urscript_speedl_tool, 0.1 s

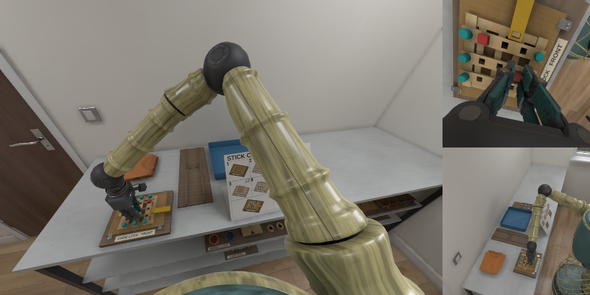R -366 584 333, -1 100 1, 19 2 -98, 14. Base. Camera 1500, 0 60 80, 100 0 0

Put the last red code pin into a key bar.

speedl(in_tool([0.001, -0.002, 0.014, 0.00, 0.00, 0.00]), a=5)
rq_move(254)
set_base([0.000, 0.000, 0.00])
